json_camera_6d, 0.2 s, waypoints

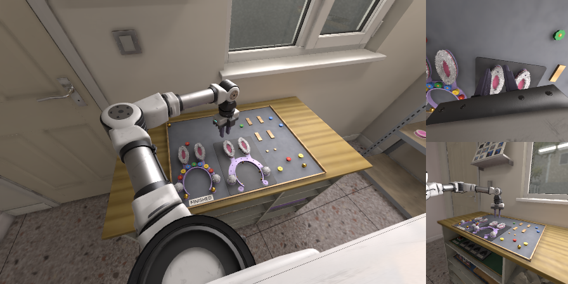R 57 -43 733, 0 66 75, 81 -45 39, 26. Base. Camera 598, 0 -66 -75
{"arm": {"position": [0.057, -0.043, 0.733], "rotation": [-0.590, -0.608, 0.531, 0.807, -0.446, 0.387], "gripper": 0.026}, "base": [0.000, 0.000, 0.000]}

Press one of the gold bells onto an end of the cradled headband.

{"arm": {"position": [0.007, -0.058, 0.747], "rotation": [-0.734, -0.511, 0.448, 0.680, -0.554, 0.481], "gripper": 0.026}, "base": [0.000, 0.000, 0.000]}
